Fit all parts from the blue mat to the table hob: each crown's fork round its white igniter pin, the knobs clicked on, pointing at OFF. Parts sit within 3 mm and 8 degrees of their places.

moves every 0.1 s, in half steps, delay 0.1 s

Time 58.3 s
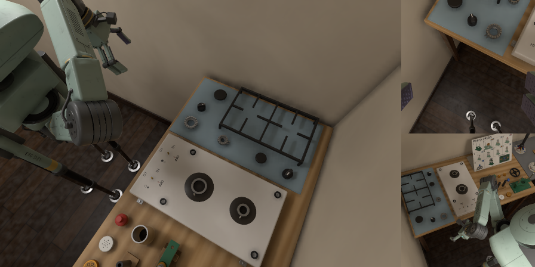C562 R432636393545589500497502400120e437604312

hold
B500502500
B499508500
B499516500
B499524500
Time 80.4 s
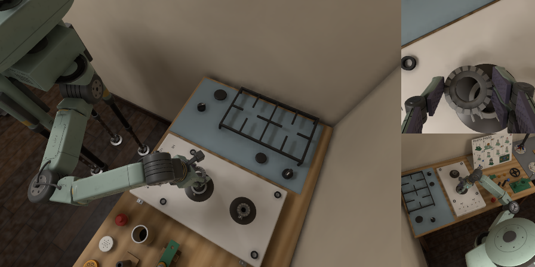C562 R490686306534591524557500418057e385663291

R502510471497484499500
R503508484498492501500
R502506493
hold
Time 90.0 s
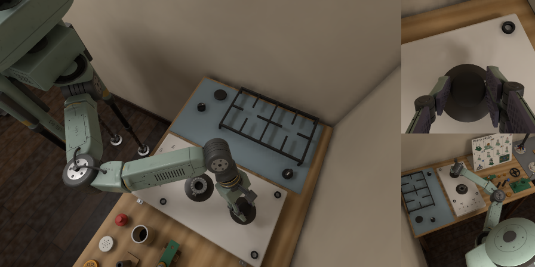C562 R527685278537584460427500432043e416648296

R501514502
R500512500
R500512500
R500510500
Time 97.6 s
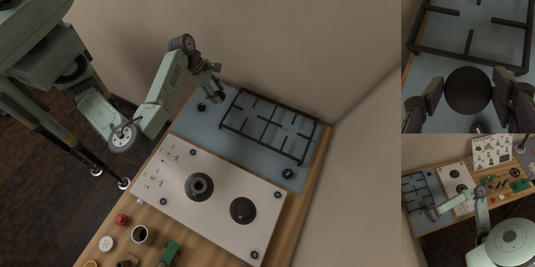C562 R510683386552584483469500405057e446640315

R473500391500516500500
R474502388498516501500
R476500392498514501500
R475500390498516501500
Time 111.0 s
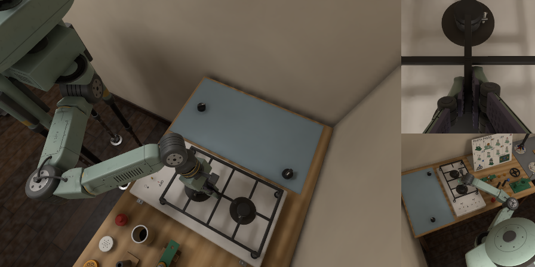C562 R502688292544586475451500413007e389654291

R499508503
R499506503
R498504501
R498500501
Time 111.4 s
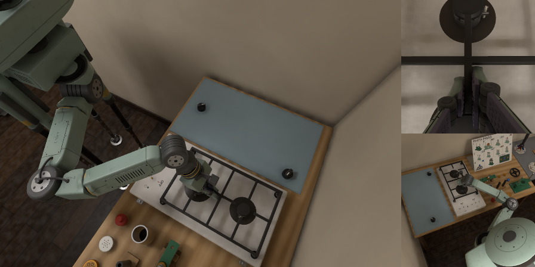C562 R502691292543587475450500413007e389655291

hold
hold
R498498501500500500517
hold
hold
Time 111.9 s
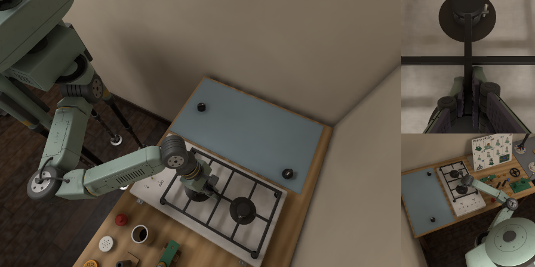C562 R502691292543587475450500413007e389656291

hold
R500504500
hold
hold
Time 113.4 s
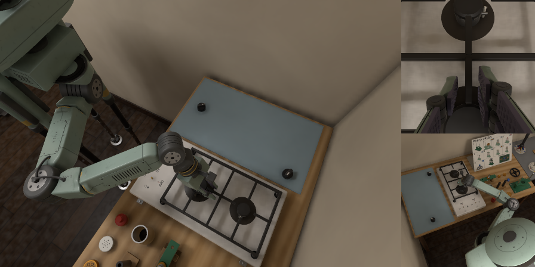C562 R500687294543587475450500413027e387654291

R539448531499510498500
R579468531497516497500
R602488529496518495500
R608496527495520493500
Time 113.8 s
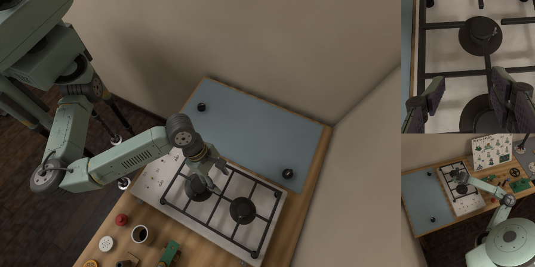C562 R510677300543585470443499418058e397646292

R609498524495520493500
R609500524494520494500
R607500525494520494500
R607500525495520493500
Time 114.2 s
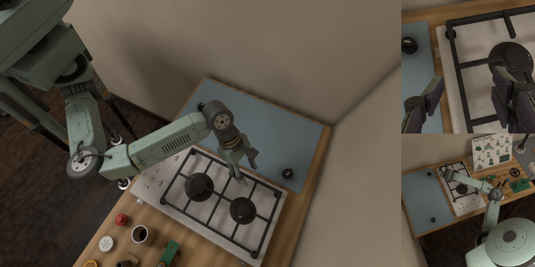C562 R533677305541583461432499427058e421642299

R606500523495520493500
R606502523494520494500
R604508524494520494500
R597516522494520494500
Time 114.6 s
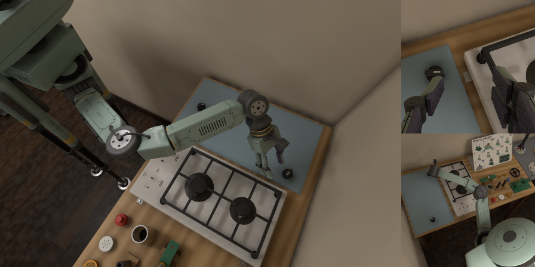C562 R555677310537580453422500438058e444641313

R578530516494516496500
R560542512494512496500
R538546505494510496500
R520544501
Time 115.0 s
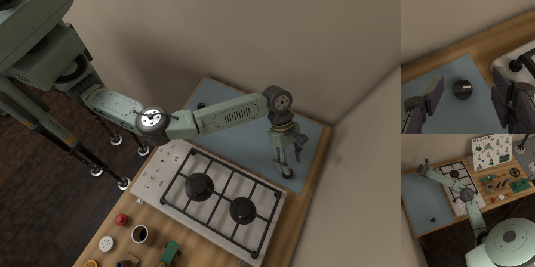C562 R571683314533578446415500447058e460645331

R506532500499502498500
R502520499499502498500
R502510499
hold
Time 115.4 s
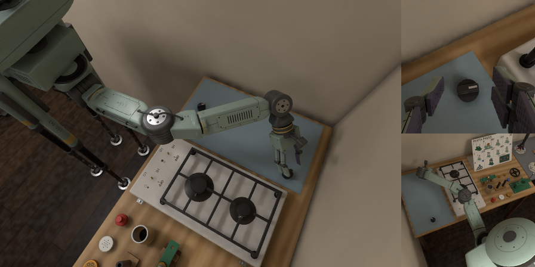C562 R572689314533577445414500449058e463648334

hold
hold
R502516495
R505534490
R505546490
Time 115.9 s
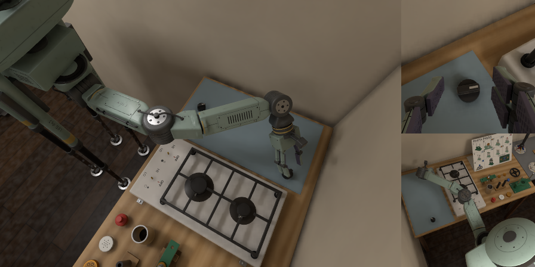C562 R573690314533576445414500449058e463649334

R502546495
R501540497
R502528499
R500512500
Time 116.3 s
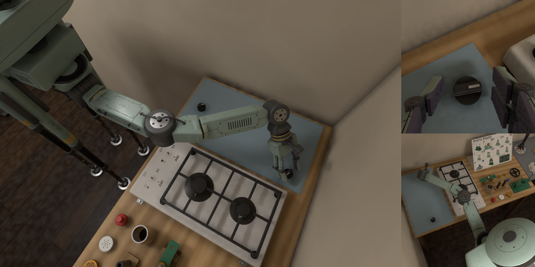C562 R573699312533577445414500449058e463654334

hold
R500500500
R500500500500500500470
hold
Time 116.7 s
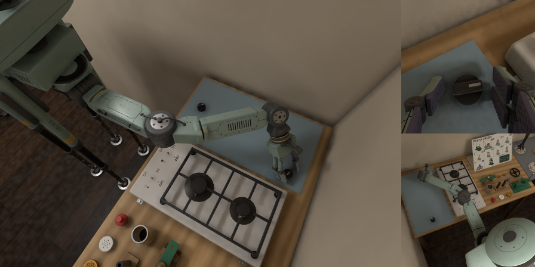C562 R573701312533576445414500449058e464655334

hold
hold
hold
hold
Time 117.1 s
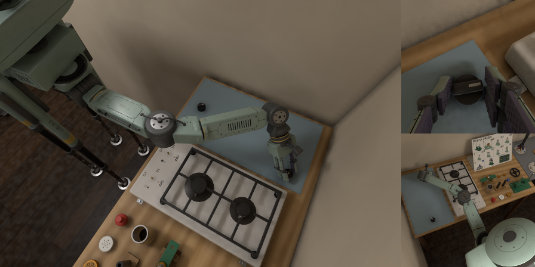C562 R573701312533576445414500449037e463655334

hold
hold
hold
hold
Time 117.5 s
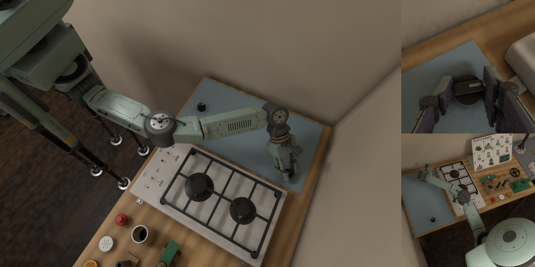C562 R573701312533576445414500449036e463655334

R500480500500498500500
R498458501500496500500
R492434503500488500500
R484422504500480500500
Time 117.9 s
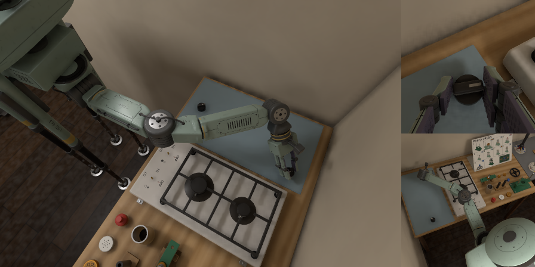C562 R573697312534576445415500448036e463653333

R470424505501472502500
R455432506501466502500
R439452507500462500500e421484416
R429470511502462499500
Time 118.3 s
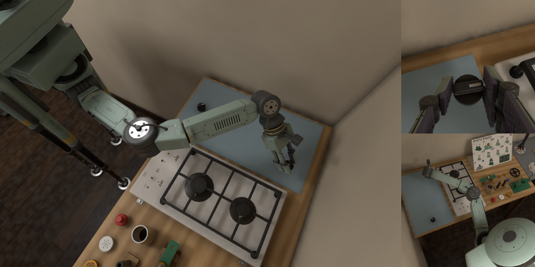C562 R566681314545576453428500430036e453644322

R421488511503460501500
R417496513501460502500
R416502514501462502500
R417502513501462502500
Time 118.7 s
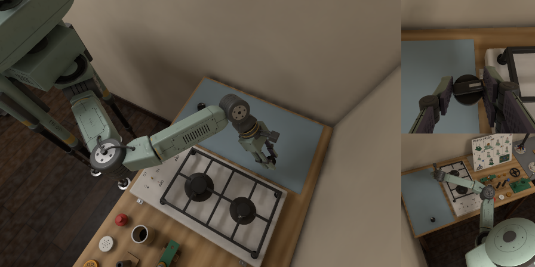C562 R549678316556576468451500413036e433644305

R417502513501460502500
R416502514503460501500
R416502515503460501500
R416502514500460500500
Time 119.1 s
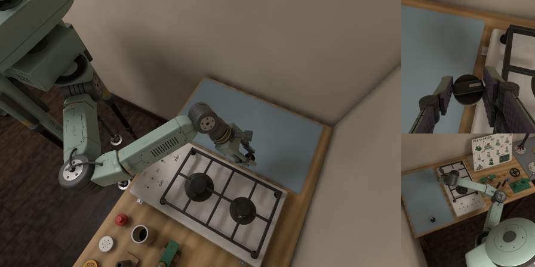C562 R534678319562576482473500404036e413648295

R417502513500460500500
R417502513503460501500
R417500513503460501500
R416500514501460502500
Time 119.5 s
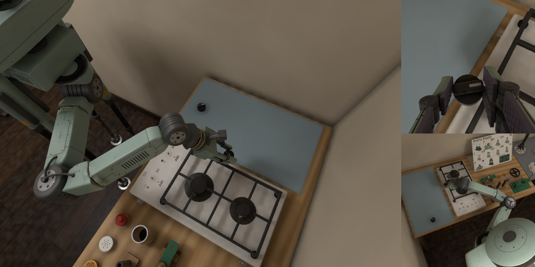C562 R514678322565576503505500400036e394654291

R416500514501460502500
R418502515503460501500
R416502514503460501500
R416502514500460500500
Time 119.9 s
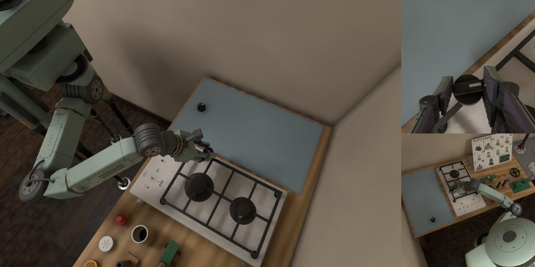C562 R496678325561576521533500406036e378662291

R416502514500460500500
R416502514501460502500
R415504512501460502500
R415506512501462502500
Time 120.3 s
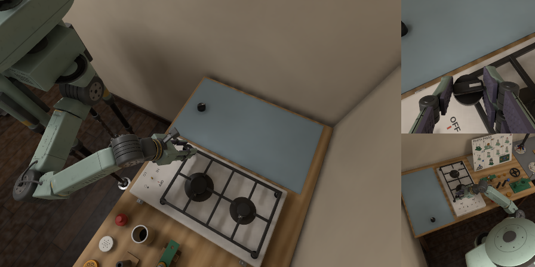C562 R478678328553576537558499418036e366670293

R426516512503468501500
R436524510501474502500
R453532506501480502500
R472532504501486502500
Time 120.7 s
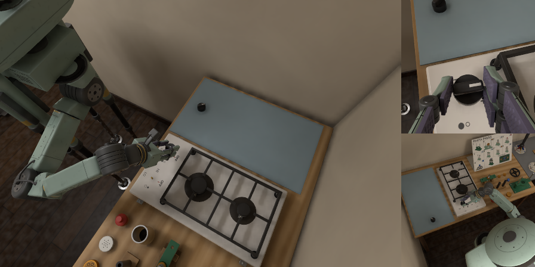C562 R464681330545576547572499431036e358678297

R488526502501492502500
R496516501
R500508500500498500500
hold
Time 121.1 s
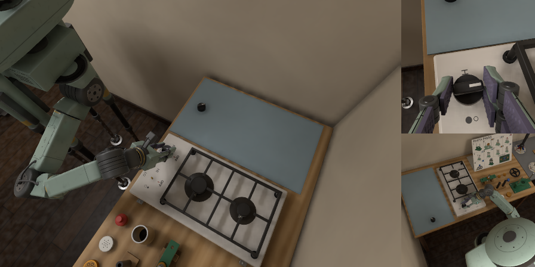C562 R461686331541577550577500436036e356682299

hold
hold
R499506498
R499514496
R499518498
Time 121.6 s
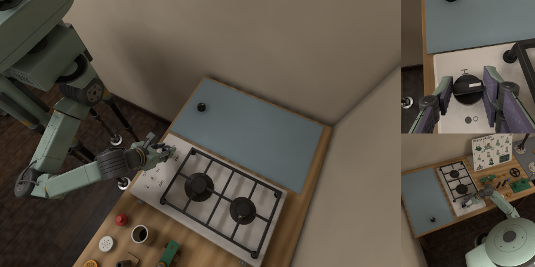C562 R461687330541576550577500437036e356682299

R500516500
R500516500
R500516500
hold
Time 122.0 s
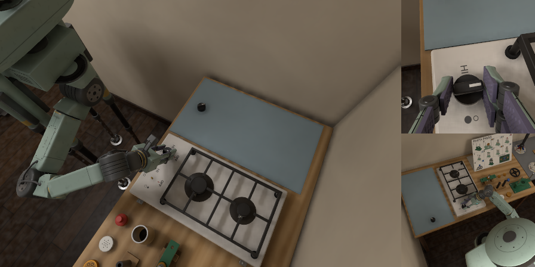C562 R461690330541576550577500437036e355685300

hold
R500504500500500500511
hold
hold
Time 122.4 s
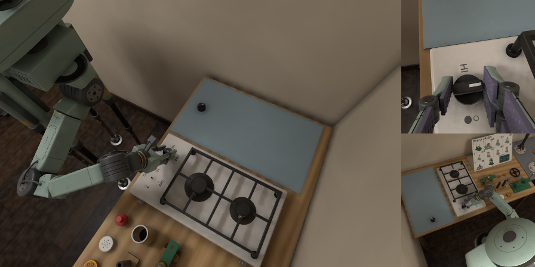C562 R461691330541576550577500437036e355686300

hold
R500496500
R500484500
R500472500
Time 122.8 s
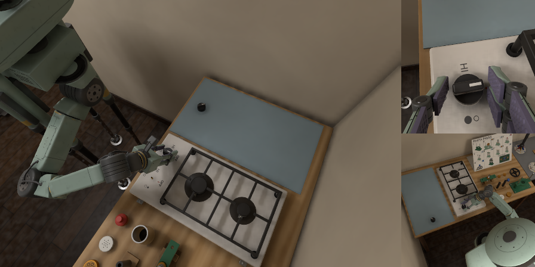C562 R461692330541576550577500437047e354686300

R500464500
R499464504500500500473
R500474513
R502488518
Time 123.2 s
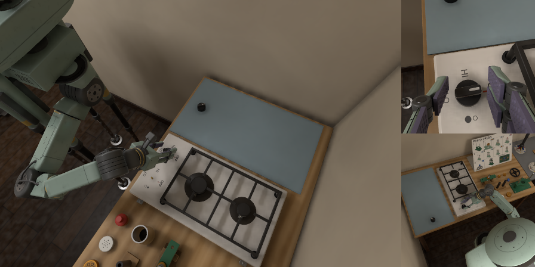C562 R461686330541576550577500436047e356681299

R503496514
hold
hold
R498500501500500500480
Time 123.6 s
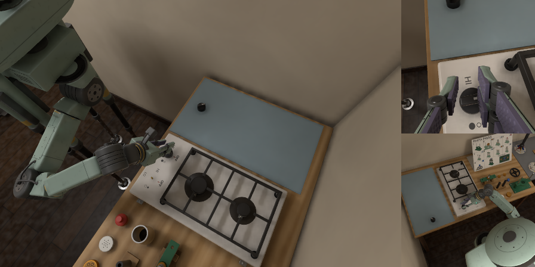C562 R461683333541576550577500437020e357680298

hold
R500500500
hold
hold
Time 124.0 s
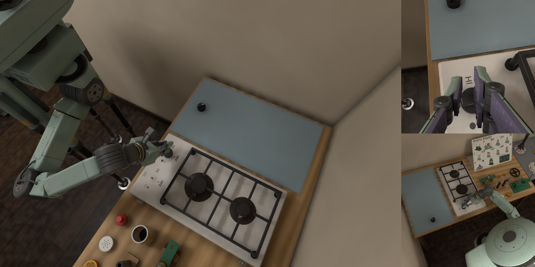C562 R461683333541576550577500437010e356680298

hold
hold
R500506500
R500512500
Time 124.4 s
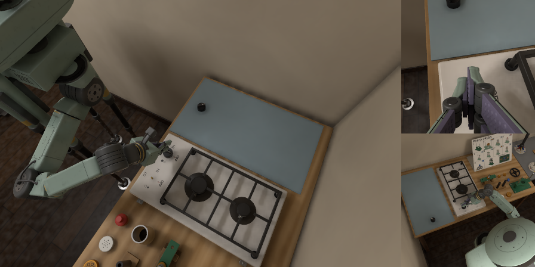C562 R461683333541576550577500437000e356680298

R501516502
R503516503
R503520503
R504526505
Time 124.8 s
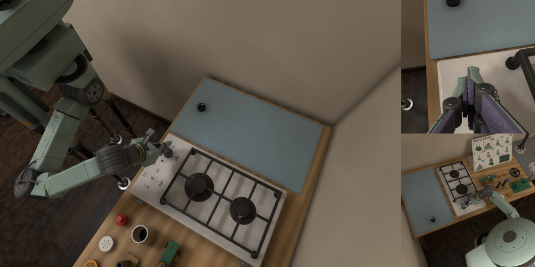C562 R461685333542576550577499436000e356682299

R506532506
R507536508
R507536508
hold
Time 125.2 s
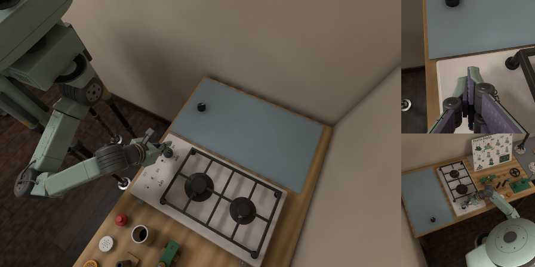C562 R461685333543576549577498436000e356682299

hold
R503520503
R503500501502498506540
R502476506501498504540
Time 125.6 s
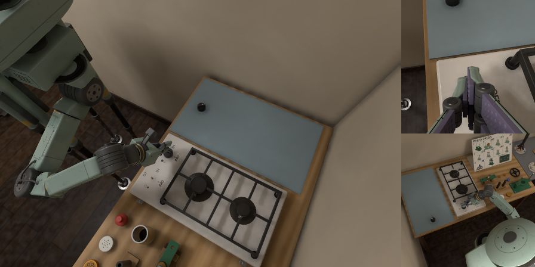C562 R461685333542576549577499436000e356682299

R509452518500500500540
R523454545500502500540
R541472572500502500540
R551490588502502499540
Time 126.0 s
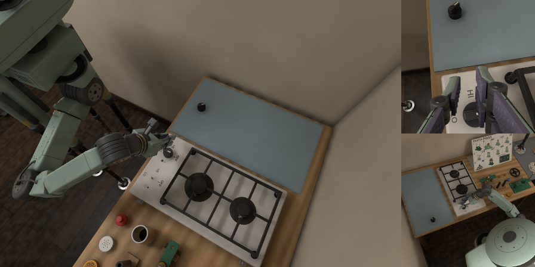C562 R464678340541577549577500436023e360676296

R552496592
R552500592
R552502592500502500500
R553502589
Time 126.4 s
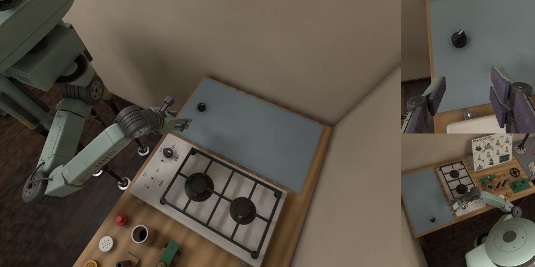C562 R475677359541577549577500436058e375669292

R552502590
R550508586502502499500
R546516581
R538530563
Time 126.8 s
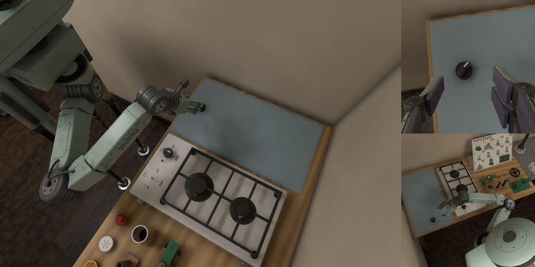C562 R486678377541577549576501435058e394660291

R527540546499502498500
R516542526
R509540514
R504530505
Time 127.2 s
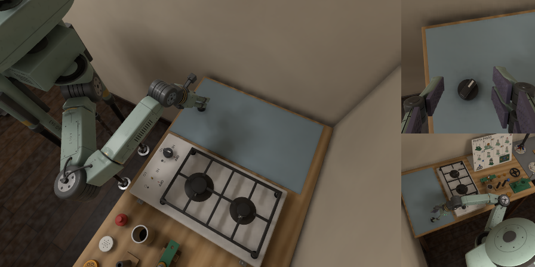C562 R491686386542577548575500434058e405659292

R501520502
hold
hold
R500500500
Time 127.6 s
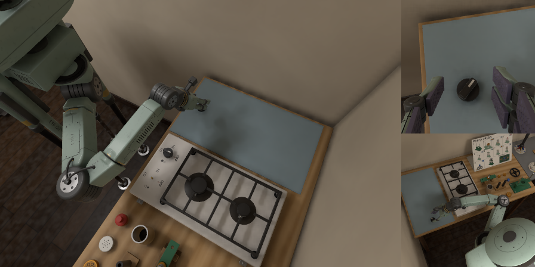C562 R491689386542577548575500434058e405661292

hold
R501504502
R504516505
R506532506
R506542506
R504546505
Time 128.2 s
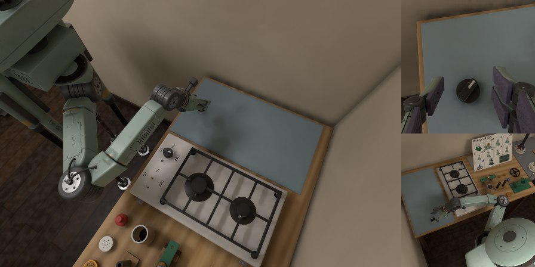C562 R492693387542577548575500434058e406662293

R501538504
R500528500
R500514500
hold
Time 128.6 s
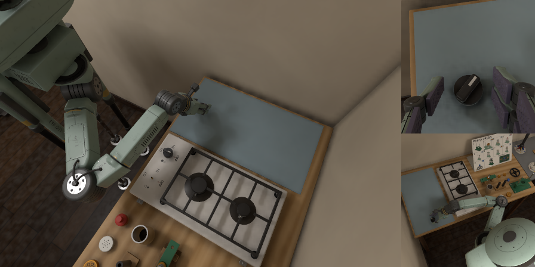C562 R493701388542577548575500434058e406666293

hold
R500500500500502500470
hold
hold
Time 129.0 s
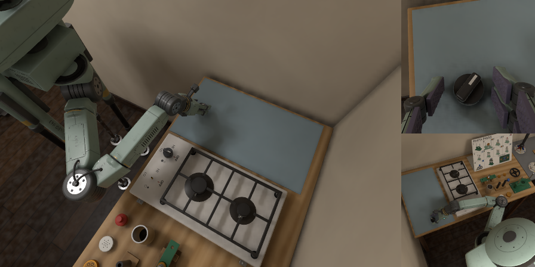C562 R493701388543577548575500434058e406667293

hold
hold
hold
hold
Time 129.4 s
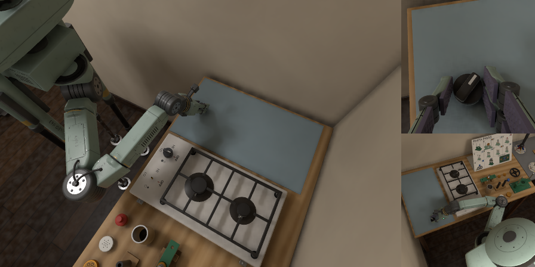C562 R493701388543577548575500433037e406667293

hold
hold
hold
R500480500
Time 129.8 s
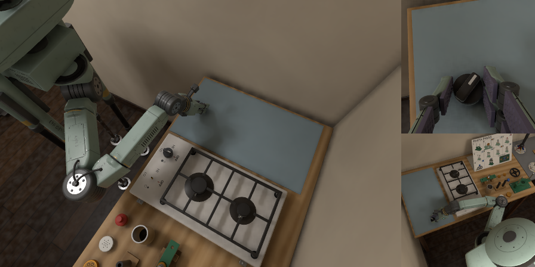C562 R493701388543577548575500434036e406667293

R499458496500502500500
R494436489500506500500
R488428479500510500500
R475428456500516500500
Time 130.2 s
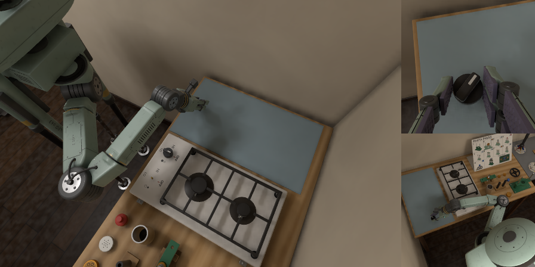C562 R492694387544577547573500432036e405662293

R462440431500520500500
R452462413502522499500
R448486408500522500500
R446498405501524502500
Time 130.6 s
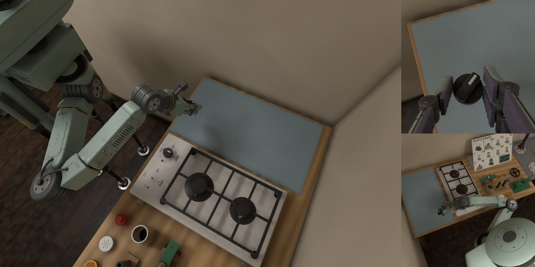C562 R483681372551576540562500421036e389658291

R446502403501524502500
R445502401500522500500
R443502401498522501500
R444502405499524503500
